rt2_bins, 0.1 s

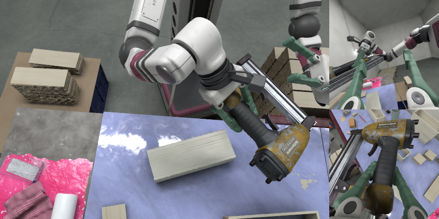R 554 -170 363, 54 41 -74, 43 -88 -18, 33. L 451 4 366, -36 -83 42, -93 38 -4, 91. Camera 697 -394 885, -37 12 -92, 28 96 1

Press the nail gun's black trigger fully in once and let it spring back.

0 128 126 126 125 127 129 255 127 128 128 138 136 124 23
